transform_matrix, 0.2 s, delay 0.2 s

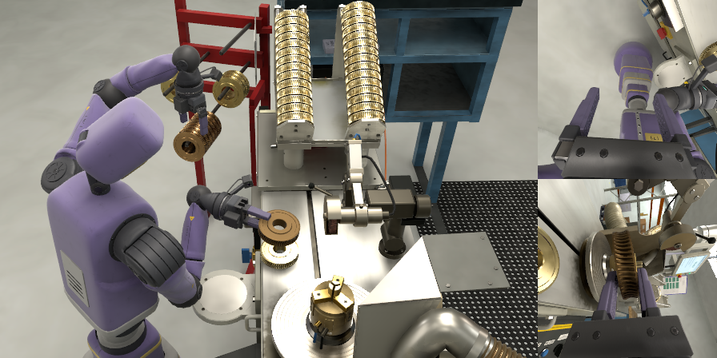R 341 -173 141, 32 -95 -2, 0 -2 100, 24. L 378 113 263, 0 0 -100, 0 -100 0, 68. Camera -289 -805 1027, 54 53 -65, 70 -72 -1
right matrix: 0.949 0.004 0.316 0.341 0.316 -0.019 -0.948 -0.173 0.003 1.000 -0.019 0.141; gripper: 0.024
left matrix: 1.000 0.002 -0.002 0.378 0.002 -1.000 0.001 0.113 -0.002 -0.001 -1.000 0.263; gripper: 0.068

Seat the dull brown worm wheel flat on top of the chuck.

right matrix: 0.991 -0.002 0.135 0.295 0.135 -0.001 -0.991 -0.246 0.002 1.000 -0.001 0.179; gripper: 0.000
left matrix: 1.000 0.002 -0.001 0.378 0.002 -1.000 0.001 0.113 -0.001 -0.001 -1.000 0.263
